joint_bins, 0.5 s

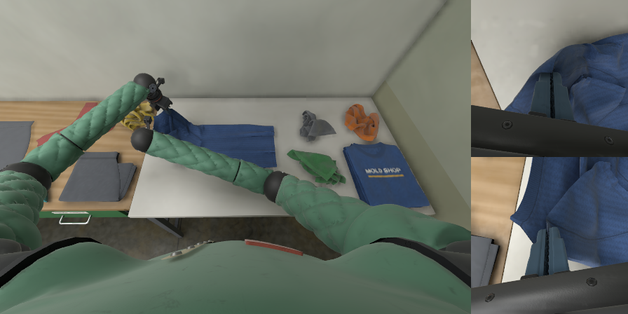R joints 35 -5 -70 90 4 -84 53, 637 365 971, 53 21 -82, 37 -93 0, 2. L joints 38 45 -47 90 55 -76 3, 842 352 963, 23 -12 -97, -47 -88 0, 2. Torso joints 931. Base. Head 0 58. Camera 133 8 1674, 52 0 -85, 0 -100 0

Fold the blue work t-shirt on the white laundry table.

132 141 138 160 137 101 125 0 139 121 127 142 126 108 145 0 127 128 128 128 128 128
